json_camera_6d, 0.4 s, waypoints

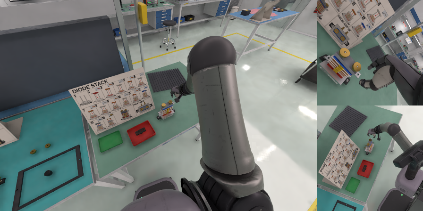R 101 -44 712, 2 61 80, -51 -68 53, 21, tips 13 16 104, 13 62 105, 5 36 62, -8 34 55. Base. Head -18 52. Camera 674, 0 -61 -79
{"arm": {"position": [0.101, -0.044, 0.712], "rotation": [-0.857, 0.418, -0.300, -0.514, -0.677, 0.526], "gripper": 0.021, "thumb": [0.013, 0.016, 0.104], "index": [0.013, 0.062, 0.105], "middle": [0.005, 0.036, 0.062], "ring": [-0.008, 0.034, 0.055]}, "base": [0.000, 0.000, 0.000], "head": [-0.315, 0.908]}

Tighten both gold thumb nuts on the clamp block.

{"arm": {"position": [0.095, -0.048, 0.700], "rotation": [-0.582, 0.770, -0.262, -0.799, -0.482, 0.360], "gripper": 0.021, "thumb": [0.012, 0.016, 0.104], "index": [0.012, 0.062, 0.105], "middle": [0.005, 0.036, 0.062], "ring": [-0.008, 0.034, 0.055]}, "base": [0.000, 0.000, -0.001], "head": [-0.314, 0.905]}
